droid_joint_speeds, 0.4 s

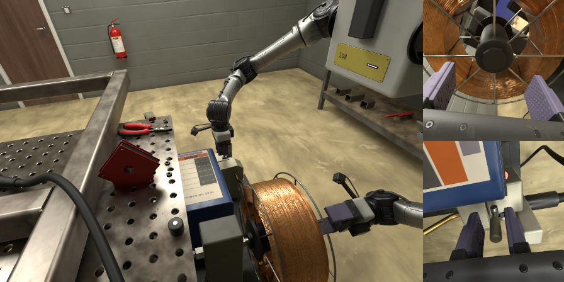R joints 54 27 -76 91 58 -87 61, 506 -114 797, 0 -2 -100, 0 -100 2, 30. L joints 12 63 -82 119 -76 -76 50, 343 303 823, 100 -1 0, 0 -31 -95, 94. Torso joints 349. Base. Camera 669 604 1343, -14 -81 -57, -97 22 -7

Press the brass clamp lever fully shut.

[0.11, 0.08, 0.07, 0.28, 0.12, -0.21, 0.13, 0.11, 0.00, -0.01, 0.00, -0.01, 0.00, 0.00, 0.00, 0.00, 0.002, 0.000, 0.000, 0.000]
